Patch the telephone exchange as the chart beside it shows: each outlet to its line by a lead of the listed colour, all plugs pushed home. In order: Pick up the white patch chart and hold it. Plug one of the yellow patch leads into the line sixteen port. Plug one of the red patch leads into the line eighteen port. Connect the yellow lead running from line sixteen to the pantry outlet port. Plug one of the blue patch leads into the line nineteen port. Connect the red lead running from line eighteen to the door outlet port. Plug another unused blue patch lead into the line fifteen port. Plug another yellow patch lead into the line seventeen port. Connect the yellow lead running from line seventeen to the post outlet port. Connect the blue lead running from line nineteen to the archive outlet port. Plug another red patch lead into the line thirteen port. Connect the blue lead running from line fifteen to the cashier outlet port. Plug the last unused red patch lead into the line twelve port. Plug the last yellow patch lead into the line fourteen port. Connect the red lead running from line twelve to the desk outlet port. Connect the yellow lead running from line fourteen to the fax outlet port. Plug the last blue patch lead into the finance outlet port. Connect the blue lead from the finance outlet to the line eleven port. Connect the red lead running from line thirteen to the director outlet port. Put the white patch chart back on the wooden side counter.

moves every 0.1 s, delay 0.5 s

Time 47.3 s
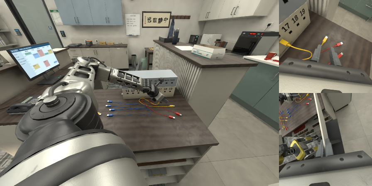C535 R630546222470581550594535500004e595513146 L547604374568569524534500406028e445536345 E555535

L506508476500529500500e514514503
L510516476500524499500
L511520481500516500500
L507518490500507500500
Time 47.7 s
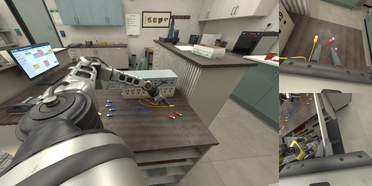C535 R630546222470581550594535500004e595513146 L549605368572569503504500400028e447536346 E555535

L503513498
L500508501
hold
hold
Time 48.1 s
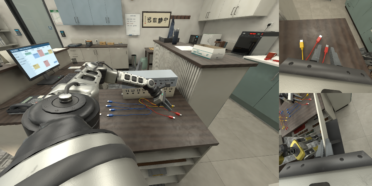C535 R630546222470582550594534500004e595513146 L552609358568569475466500406028e453543347 E555535

hold
hold
hold
hold
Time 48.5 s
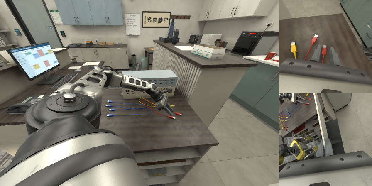C535 R630546222470581550594535500004e595513146 L555616355566569471460500409028e458546348 E555535

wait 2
L500504500500500500497
L500509500500499500500
L499515500500498499500
L499518500500498499500
L499516500
L500511500500499499500
L500506500
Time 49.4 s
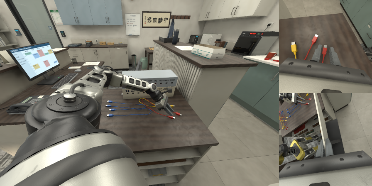C535 R630546222470581550594535500004e595513146 L554616356566569471460500408025e458546348 E555535

L500502500500500500475
hold
hold
hold
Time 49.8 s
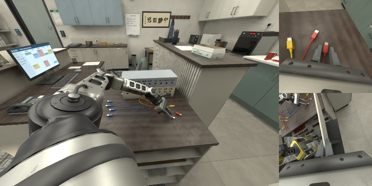C535 R630546222470582550594535500004e595513146 L554623356567569473462500407025e459550347 E555535

L500500501
L499495500
L500486499500498500500
L504473502500494500500e493483502
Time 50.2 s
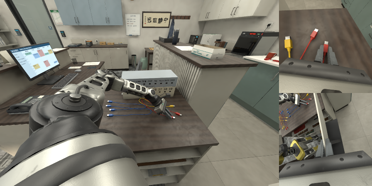C535 R630546222470581550594534500004e595513146 L554624356568568473462500407015e459551347 E555535

L508465506500489500500e493480502
L510472514500482500500e496480502
L510483520500477501500e501481502
L508489519500478500500e506481503
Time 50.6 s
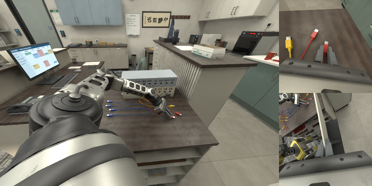C535 R630546222470582550594535500004e595513146 L554623355568569473463500407014e458550347 E555535

L505494514500482500500e508481503
L503497512500484500500e507486502
L502497511499486500500
L501498511499485500500
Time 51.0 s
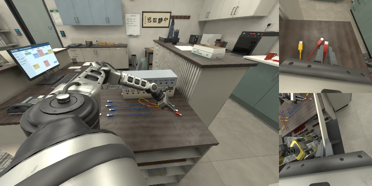C535 R630546222470581550594535500004e595513146 L558611360571569488484500401014e456542348 E555535

Re500499501 L501498513499482500500e499509500
Re500499501 L501496516500480500500e497517499
L499496519500477500500
L499494522500473500500
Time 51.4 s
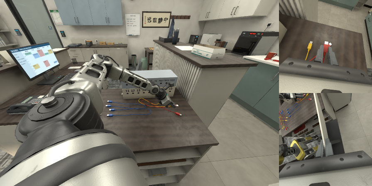C535 R630546222470581550594534500004e595514146 L560608366572569508511501401014e459535349 E555535

L499494524500470500500
L497494524500468500500
L495495522500467500500
L493495519500468500500
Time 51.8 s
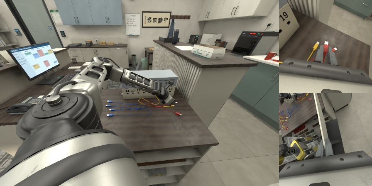C535 R630546222470581550594535500004e595513146 L560607372567570527537500407014e459537349 E555535

L490497517500468500500e526502500
L489498515500468500500e528501499
L490498515499469500500e531501498
L492501517499470501500
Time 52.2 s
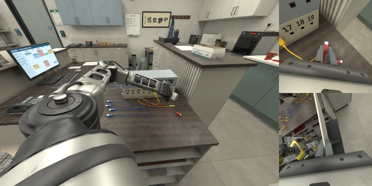C535 R630546222470582550594535500004e595513146 L559605382548570553575500433014e464541349 E555535

L496506521500473501500
L501514523500484500500
L504519523500495500500
L503516518
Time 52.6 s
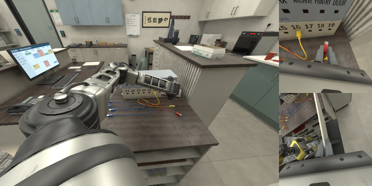C535 R630546222470581550594535500004e595513146 L556604390517570569597500476014e476543349 E555535

L502511511
L501506505
L501503502
L500501501
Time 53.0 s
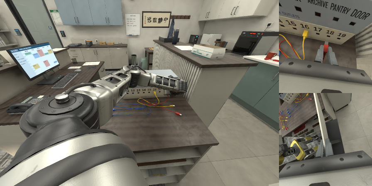C535 R630546222470581550594535500004e595513146 L554607399493571570600500509014e490546347 E555535

hold
hold
L500500500
hold
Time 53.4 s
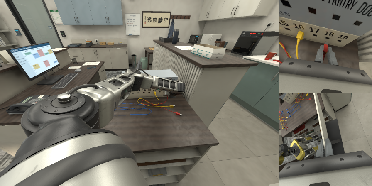C535 R630546222470581550594535500004e595513146 L555612403494571571600500508014e493549345 E555535

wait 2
L500500501
L500499503501499500500
L500499505502499500500
L499499505
L499500506
L499500506
L499500505
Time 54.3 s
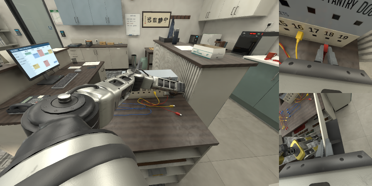C535 R630546222470581550594535500004e595513146 L556612404494570571600500508014e494549345 E555535

L499500506
L499500506
L499501507
L499501508
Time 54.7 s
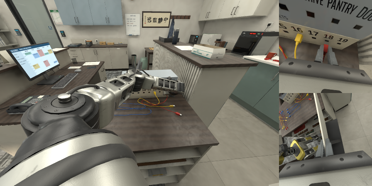C535 R630546222470581550594535500004e595513146 L555612407493569572600500509014e495549344 E555535

L499501508
L499501510
L498501511
L498501511
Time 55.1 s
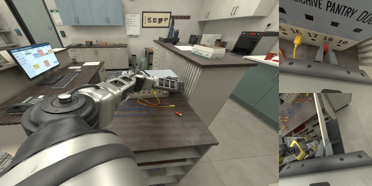C535 R630546222470581550594535500004e595513146 L555612409494569572600500509014e495550344 E555535

hold
hold
hold
L499501504
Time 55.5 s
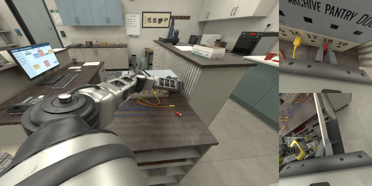C535 R630546222470581550594534500004e595513147 L555612410493570571600501509014e496550344 E555535

L499501502502500500514
L499501501
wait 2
L500499499
L499495496
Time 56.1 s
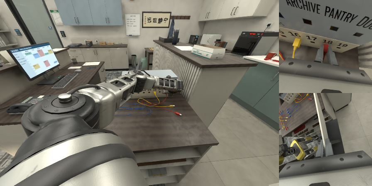C535 R630546222470581550594535500004e595513146 L555612411493570571600500509014e496550344 E555535

L496490491e489490505
L492481483500502500500e478484509
L492474477500506500500
L499478480500516500500
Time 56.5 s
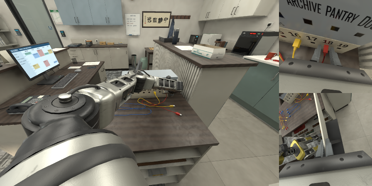C535 R630546222470581550594535500004e595513146 L555612411493569572600500509028e496550344 E555535

L507486485499525500500
L512493488499530500500
L513497488500531500500
L512500487500531500500e474495501
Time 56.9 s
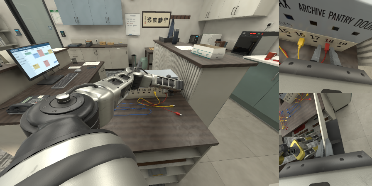C535 R630546222470581550594535500004e595513146 L553607406494569572600500507028e491546346 E555535

Re501503500 L511502487500531500500e478494501
L511504487500531499500e481495500
L509506486500531500500
L507507486500529500500
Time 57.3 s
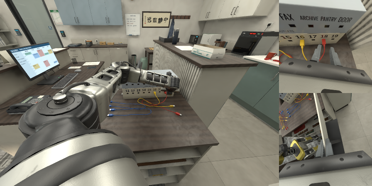C535 R630546222470581550594535500004e595513146 L555600399519569570597500474028e477542349 E555535

L505507487500527500500
L504507488500524500500
L502506489500521500500
L502505490500519500500
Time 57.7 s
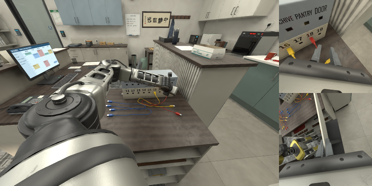C535 R630546222470582550594534500004e595514146 L561601393549569554574500432028e467540350 E555535

L500509490500519500500e496518498
L498519490500521500500e499529497
L496524493500518500500
L498519497500510499500
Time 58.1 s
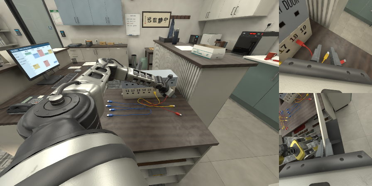C535 R630546222470581550594535500004e595514146 L563604387566569530541500409028e464539349 E555535

L499512500
L500506500
L500503500
hold
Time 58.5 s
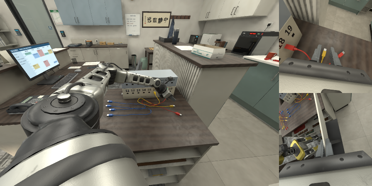C535 R630546222470581550594535500004e595514146 L563609383572569509512500401028e463545349 E555535

hold
hold
hold
hold
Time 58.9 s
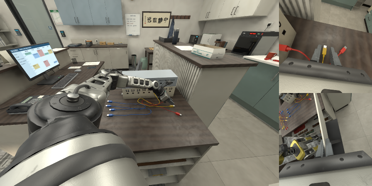C535 R630546222470581550594534500004e595514146 L563615382573568502503500400028e464550348 E555535

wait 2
L500504500500500500497
L500509500500499501497
L500515500500498502500
L499518500500498502500
L499516500
L500510501500499501500
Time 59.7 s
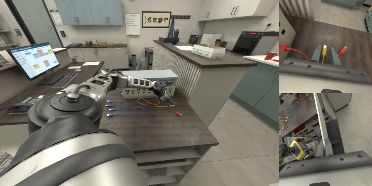C535 R630546222470581550594535500004e595514146 L563616382573568502503500400028e464551348 E555535

L500506500
L499503500500500500475
hold
hold
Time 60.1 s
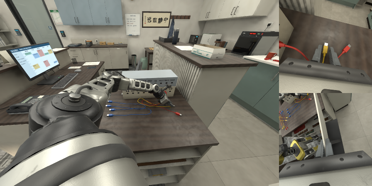C535 R630546222470581550594535500004e595514146 L563622382571570504506500400025e466553347 E555535

hold
L500500500
L500494499
L501484497500499500500
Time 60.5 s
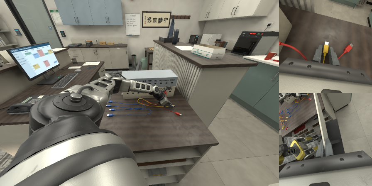C535 R630546222470581550594535500004e595514146 L563624382571570504506500400014e468555347 E555535

L503469498500493500500
L505460501500487500500
L503468505500483500500
L501481508500481500500
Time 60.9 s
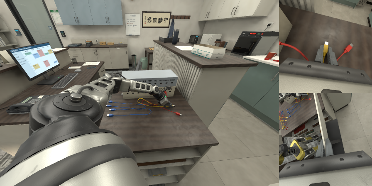C535 R630546222470581550594535500004e595514146 L563624382571571504506500400014e467554347 E555535

L500487509500481500500
L499487511499478500500e501503500
L497487514499472500500
L494486516500467499500
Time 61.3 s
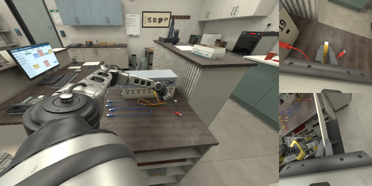C535 R630546222470581550594535500004e595514146 L564611382569571514520500402014e465546349 E555535

L493483516501466499500
L491484514501466499500
L491484511501466499500
L489484509500465500500e528496500
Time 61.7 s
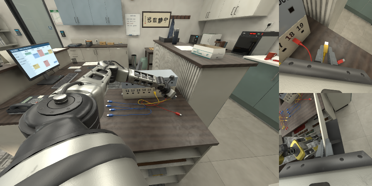C535 R630546222470581550594535500004e595514146 L564605386561571535550500413014e464541349 E555535

L486486508500465500500e530494499
L487488509500468500500
L492489514500473500500
L497491517500481500500
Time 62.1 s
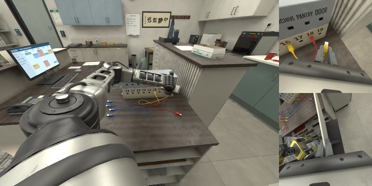C535 R630546222470582550594535500004e595514146 L561598393537570561586500449014e469543349 E555535

L500498516500491500500
L501502512
L501503507
L500501503
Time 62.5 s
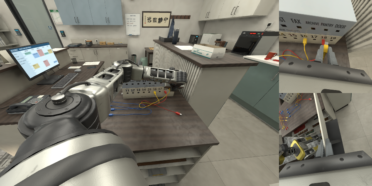C535 R630545222470581550594535500004e595514146 L555591397503570571600500496014e481541349 E555535

hold
hold
hold
hold
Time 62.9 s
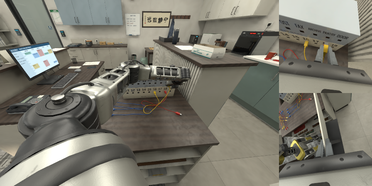C535 R630545222470581550594535500004e595514146 L555590403494570571600500509014e489541347 E555535

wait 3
L500500502
L500499504499500500500
L500499504
L499499505
L499500505
L499500506
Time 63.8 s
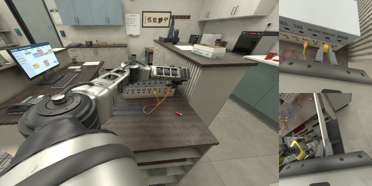C535 R630545222470581550594535500004e595514146 L556590404494570571600500509014e489541347 E555535

L499500506
L500500505
L500500505
L499501507
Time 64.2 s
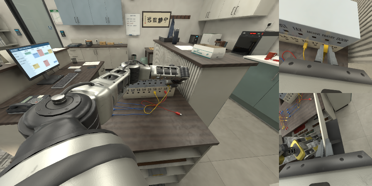C535 R630545222470581550594535500004e595514146 L555590406494571570600500509014e490541347 E555535

L499501508
L499501508
L499501509
L498501511
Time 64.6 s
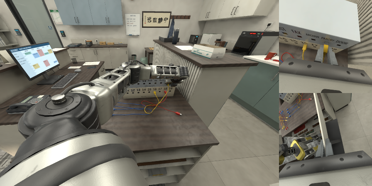C535 R630545222470581550594535500004e595514146 L555590408494571570600500509014e491541347 E555535

L498501511
hold
L499501507501500500500
hold
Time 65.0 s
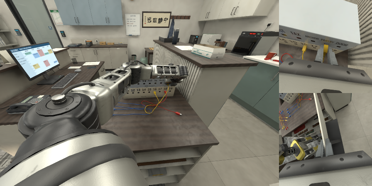C535 R630545222470581550594534500004e595514147 L555590410494571570600500509014e491542347 E555535

hold
L499501504
L499501502501500500514
L499501501
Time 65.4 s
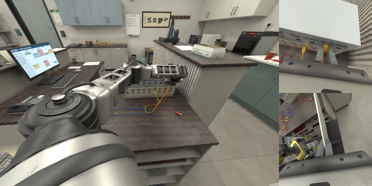C535 R630545222470581550594534500004e595514147 L555590411494571570600500509014e492542347 E555535

hold
hold
L500499499
L500495495
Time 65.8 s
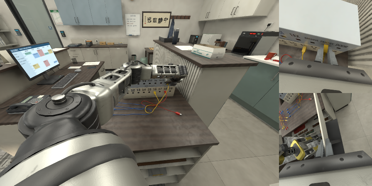C535 R630545222470581550594535500004e595514146 L555590411494571570600500509014e492542347 E555535

L499489490
L492483482500499500500
L484480477500497500500e478488505
L474488483500492500500
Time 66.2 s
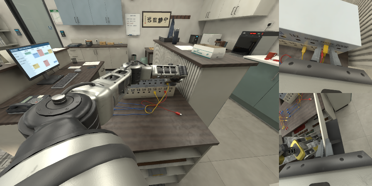C535 R630545222470581550594535500004e595514146 L555590411493571570600500509028e492542347 E555535

L465500491500488500500
L458508495500486500500
L452510497500486500500
L449512497500486500500
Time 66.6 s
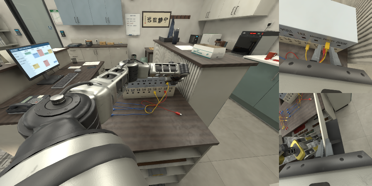C535 R630545222470581550594535500004e595514146 L553585405493571570600500510028e488540348 E555535

L449512496500485500500
L450511495500484500500e473500499
L451511495500483500500e474497498
L450511494500483501500
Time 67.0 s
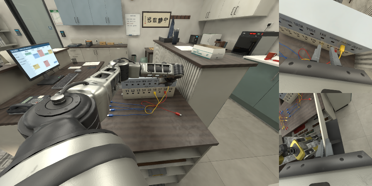C535 R630546222470582550594535500004e595514146 L537586401481571568596500527028e478540349 E555535

L450511493500483501500
L452511493500483500500
L454511493500482500500
L456510492500482500500
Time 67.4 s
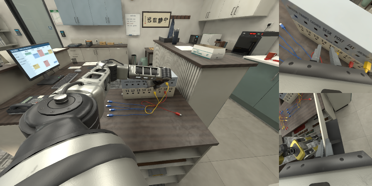C535 R630546222470582550594535500004e595514146 L514591399466570562587500549028e465540349 E555535

L457510492500482501500
L459509492500482501500
L459509492500483500500
L456511495500486500500
